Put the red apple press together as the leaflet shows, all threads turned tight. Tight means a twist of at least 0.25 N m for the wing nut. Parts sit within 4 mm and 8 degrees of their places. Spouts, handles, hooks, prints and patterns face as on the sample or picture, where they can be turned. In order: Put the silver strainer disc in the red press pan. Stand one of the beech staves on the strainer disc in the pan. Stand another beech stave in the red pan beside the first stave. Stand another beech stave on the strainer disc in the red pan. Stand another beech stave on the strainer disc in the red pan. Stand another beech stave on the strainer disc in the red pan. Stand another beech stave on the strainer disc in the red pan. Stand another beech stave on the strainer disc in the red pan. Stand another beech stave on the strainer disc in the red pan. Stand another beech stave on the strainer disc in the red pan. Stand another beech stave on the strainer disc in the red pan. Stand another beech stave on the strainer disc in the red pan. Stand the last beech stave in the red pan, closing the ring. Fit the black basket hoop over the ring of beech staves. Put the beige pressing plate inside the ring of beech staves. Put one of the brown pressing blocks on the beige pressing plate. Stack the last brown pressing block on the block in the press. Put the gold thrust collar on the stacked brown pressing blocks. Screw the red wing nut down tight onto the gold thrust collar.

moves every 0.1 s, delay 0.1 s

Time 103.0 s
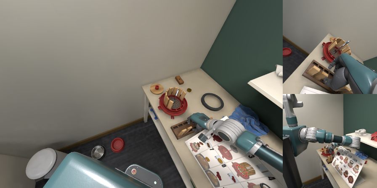C553 R573656307499600500463500593018t515524624i515570626m506544574r490541566l478539559e621577218

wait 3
R498505499t500505500i500493500
R498512499
R498516499t500505500i500493500
R499515499t500505500i501493500
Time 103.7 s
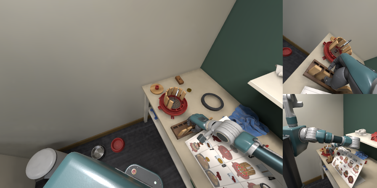C553 R573659307499600500463500593011t515528624i515564626m506544574r490541566l478539559e620579218

R499512499t500504500i501493500
R499508499t500504500i501493500
Rt500504500i501493499
R498501500500499500500t500505500i501493499
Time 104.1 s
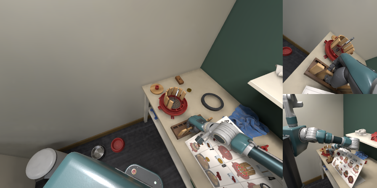C553 R573664306499600500463500593002t515533625i516556626m506544574r490541566l478539559e619581219

Rt500501499i500497499
Rt501506498i501493498m500500499r500500499
Rt501512496i502488495m500500497r500500497l501500497
R499498499t502516495i503486494
